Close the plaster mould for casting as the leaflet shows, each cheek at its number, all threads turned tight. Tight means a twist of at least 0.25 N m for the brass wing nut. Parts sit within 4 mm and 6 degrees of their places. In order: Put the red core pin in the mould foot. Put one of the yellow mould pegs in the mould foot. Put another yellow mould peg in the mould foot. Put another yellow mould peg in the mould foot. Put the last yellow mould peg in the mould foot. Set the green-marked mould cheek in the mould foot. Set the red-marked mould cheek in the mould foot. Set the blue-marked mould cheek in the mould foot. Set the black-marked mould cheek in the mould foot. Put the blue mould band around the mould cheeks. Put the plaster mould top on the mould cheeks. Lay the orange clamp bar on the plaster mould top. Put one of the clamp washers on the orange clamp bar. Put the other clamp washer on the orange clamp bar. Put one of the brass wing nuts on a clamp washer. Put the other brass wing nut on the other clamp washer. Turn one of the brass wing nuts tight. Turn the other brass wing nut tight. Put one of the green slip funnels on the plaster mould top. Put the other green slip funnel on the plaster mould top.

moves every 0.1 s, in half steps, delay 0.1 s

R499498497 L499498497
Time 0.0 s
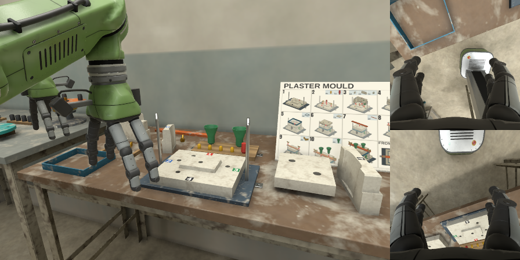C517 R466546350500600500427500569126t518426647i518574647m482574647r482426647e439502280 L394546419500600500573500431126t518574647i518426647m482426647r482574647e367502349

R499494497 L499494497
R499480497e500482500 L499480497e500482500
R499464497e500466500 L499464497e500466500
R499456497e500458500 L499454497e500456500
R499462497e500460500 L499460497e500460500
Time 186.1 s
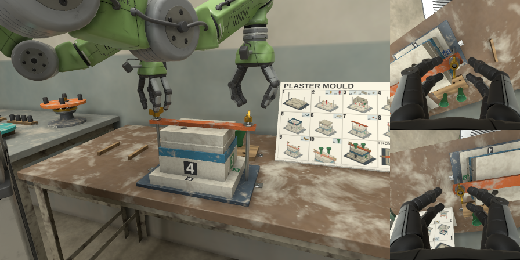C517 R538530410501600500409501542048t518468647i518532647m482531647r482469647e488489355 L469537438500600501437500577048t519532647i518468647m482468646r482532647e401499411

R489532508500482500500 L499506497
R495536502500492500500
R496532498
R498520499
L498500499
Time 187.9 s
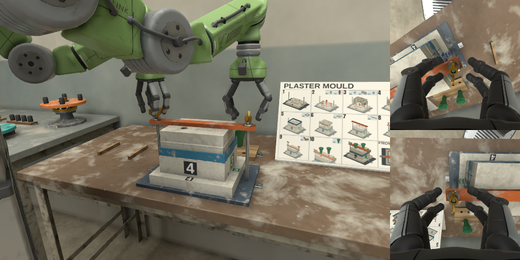C517 R533538406500600500406500533048t518468647i518532647m482531647r482469647e482494350 L464538436500600500436500576048t519532647i518468647m482468646r482532647e395499409

R444498474 L440498503
R452500507 L463500529
R464502536r500502499 L487502549m500502500
R484502559 L516502562m500504500
R502500572r500504499 L537502564
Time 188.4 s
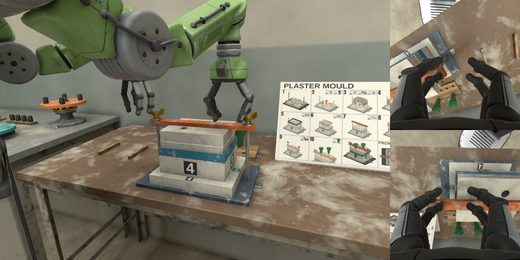C517 R522538409500600500406500533048t518468647i518532647m482531647r482465647e479496349 L456538443500600499435501576048t519532647i518468647m482465647r482532647e395500405

R520500575r500505499 L555500555m500505500
R535500569500498500500 L564500541
R546502546 L563500516
R551500519r500499501 L554498491m500499500e528492521
R545498487 L533498465m500498500
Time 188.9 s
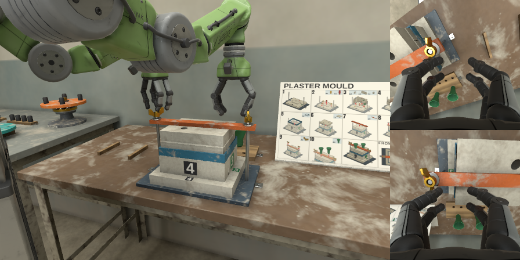C517 R531538424500600499405500532046t519470647i518532647m482531647r482470646e488494362 L471538452499600499436500576045t519532647i518471646m482470647r482532647e408499414

R536498460 L512500445i500496501
R518500437t500497500r500499500 L488500436i500495501
R499500426t500496500 L465500436i500495501
R480500423 L445500445i500495500e436502477
R463498432 L433500460
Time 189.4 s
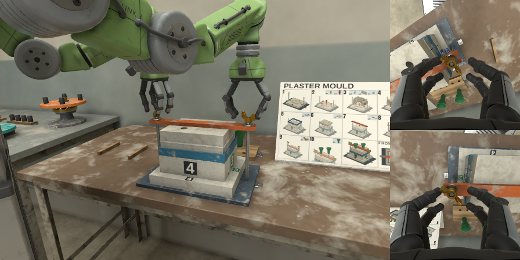C517 R535538409500600501405500532049t518467647i518532647m482531647r482468647e485495353 L467538438500600500435500576050t519532647i518466647m482468646r482532647e398498410

R451498455t500501500 L435498483i500501500
R448500478 L445500508i500502500
R455502509 L463502533
R462500535r500504500 L485502548m500503500
R480500557 L513500558m500505500
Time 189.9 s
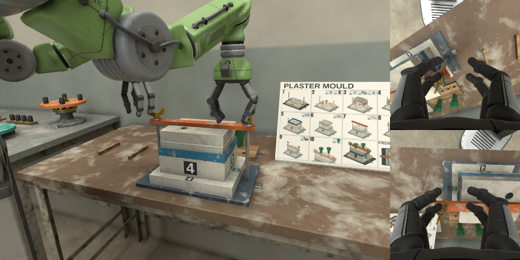C517 R523538406501600500405500532048t518467647i518532647m482531647r482465647e478496347 L455538440500600499435501576049t519532647i518467647m482464647r482532647e392498404

R498500571r500505499 L536500563
R520500575r500506499 L553500556m500506499
R536500572r500505499 L564502541m500505499
R547502548r500501500 L565502517
R550500521r500499500 L555498492m500499500
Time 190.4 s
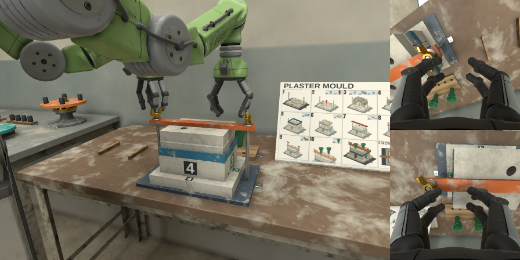C517 R528538423500600499405500532047t518469646i518532647m482531647r482471646e487495361 L468539452499600499436500577047t519532647i518469647m482471646r482532647e406499413

R546498485r500497500 L535498466m500497500
R536498460 L513498446
R518500437 L486500435i500496500
R501500427t500497501 L465500436i500495500e447504480
R480500423t501497501 L445500445e437506478
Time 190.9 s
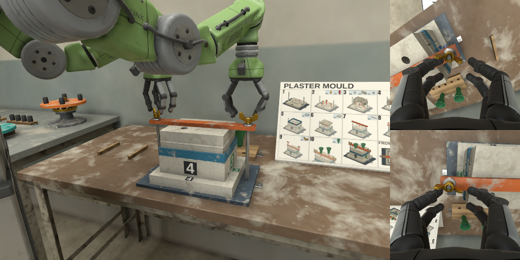C517 R536539413500600500405500532048t518468647i518532647m482531647r482468646e487495356 L470539440500600500435500576048t519532647i518468646m482468646r482532647e401498411

R463498432t501498500 L435498461500500500500e434502476
R451498455t500500499 L437498484
R448500478t500501500 L445500508i500501500
R453502508 L464502531i500502500m500502500
R462502535t500501500r500504500 L485502548
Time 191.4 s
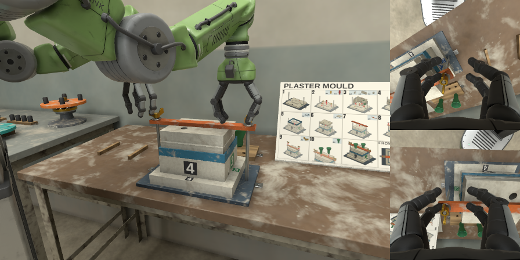C517 R525538404501600500405500532048t519467647i518532647m482531647r482464646e478497346 L456538438501600500435501576049t519532647i518467646m482464647r482532647e390499405

R480500557 L512502557m500505500
R500500572r500506501 L534502562m500506500
R520500575r500506500 L554500556
R537500570r500505500e537486559 L565500544m500505500
R547502548r500501500 L565502517
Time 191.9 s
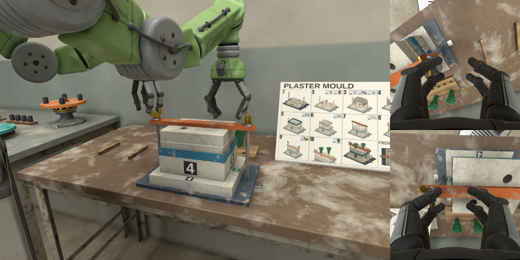C517 R526539420500600499405500532048t519468647i518532647m482531647r482470647e485496359 L465539451500600499435500576048t519532647i518468646m482470646r482532647e404499411

R550500521r500498500 L555500492m500498500
R545498487 L535498466
R536498460 L513498446i500496501
R518500437t500497501 L486498435
R504500430t500496501r500499500 L469500437i500495501m500499500
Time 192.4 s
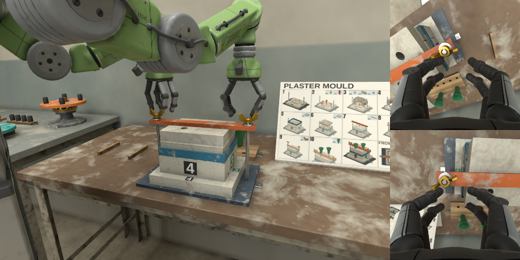C517 R536539417500600500405500532046t518470646i518532647m482531647r482469647e488495359 L472539444500600500435500576046t519532647i518470646m482469647r482532647e405498413

R496498449t500496501 L473500460i500495501
L487498482
Rt500500499 Li500500499
Rt500501500 Li500502499
hold
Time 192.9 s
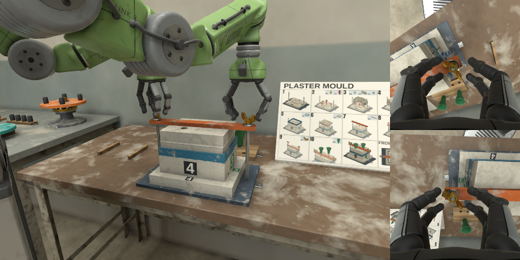C517 R536539411500600500405500532049t518467647i518532647m482531647r482468647e486495355 L468539438500600500435500576050t519532647i518467646m482468647r482532647e400498411

R498500499t500501500 L500500500
L500500500
hold
hold
hold
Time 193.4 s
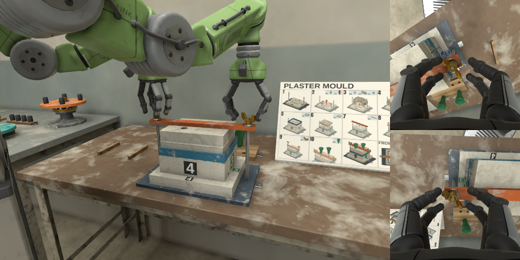C517 R535539411500600500405500532048t518468647i518532647m482531647r482468647e486495355 L469539439500600500435500576049t519532647i518467646m482468647r482532647e400498411

L500500500
hold
R489500486 L485500490
R475500461 L456500476i500501500
R459500453500502500500 L438500476
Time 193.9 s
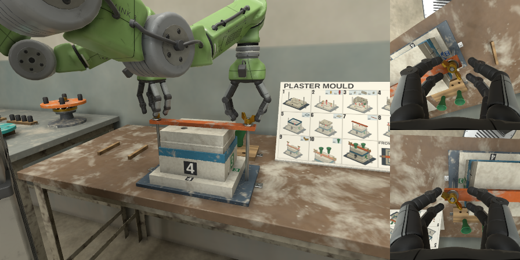C517 R534539408500600500405500532048t518468647i518532647m482531647r482468647e484496352 L465539437500600500435500576049t519532647i518467646m482468647r482532647e396498409

R449498463 L437498491e453506474
R449500490 L452500516500498500500
R456502521 L471502539m500503500
R471502548r500504499 L499500555
R489502566r500506499e520492541 L524502564m500506499
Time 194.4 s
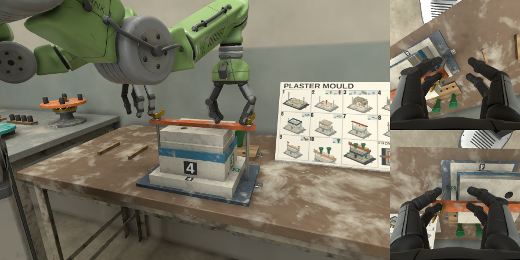C517 R523539408500600500406500533048t518468647i518532647m482531647r482464647e479497348 L456539442501600500435501576048t519532647i518468646m482464647r482532647e393499405

R512500575r500507499 L546500561m500507499
R529500575 L562500551
R542500559 L565502531
R550500534r500499500 L563500505m500499500
R548498502r500498501 L545496478m500498500
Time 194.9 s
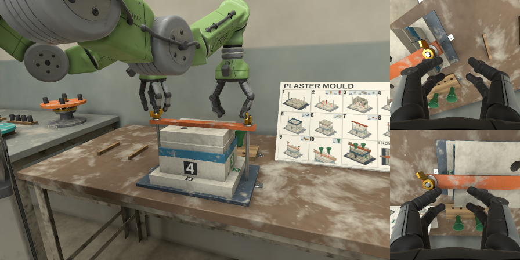C517 R530539424500600499406500533046t519470646i518532647m482531647r482471646e488495362 L470539452500600499435501576046t519532647i518470646m482471646r482532647e407499413

R543498472 L525500454m500497501
R527500446r500498500 L499500439i500496501
R510500431t500497501r500499500 L475500434
R488500425t500496501 L454500439i500495501
R470498427 L437500451
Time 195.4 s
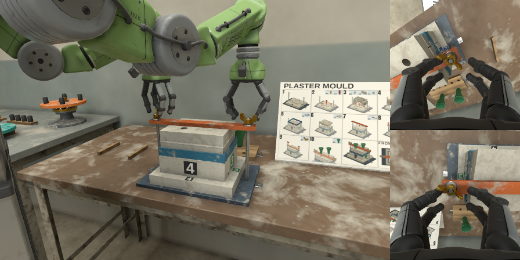C517 R536540411500600500406500533049t518467647i518532647m482531647r482468647e486496355 L469540439500600500434500576049t519532647i518467647m482468647r482532647e399498411

R455498442 L434498471
R450500466t500501500 L438500494i500501500
R472502493 L472502506
R517500515 L523502503i500502500m500503499
R549500531t500506500i500494500m500494500r500501500 L559500503t500494500i500506499m500501499r500494500
